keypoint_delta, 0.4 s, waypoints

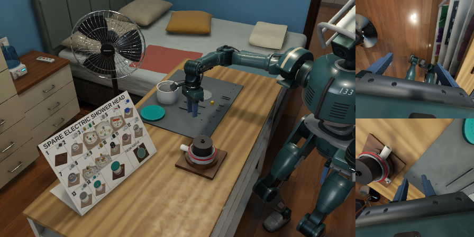R 62 868 1164, 0 99 -12, -46 10 88, 35. L 490 765 639, 0 100 0, -76 0 65, 110. Base. Camera 1802, 0 61 79, 100 0 0

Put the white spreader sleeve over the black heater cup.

R470503568546501494457501520 L500500500
